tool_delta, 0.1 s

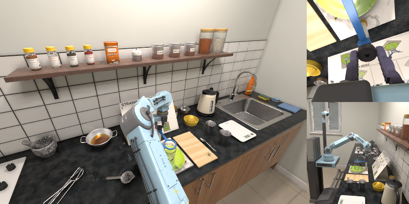R 54 554 705, 0 100 0, -96 0 -28, 32. Base. Camera 730, 0 48 88, 100 0 0

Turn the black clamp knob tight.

R505504501499500555468 B500500500
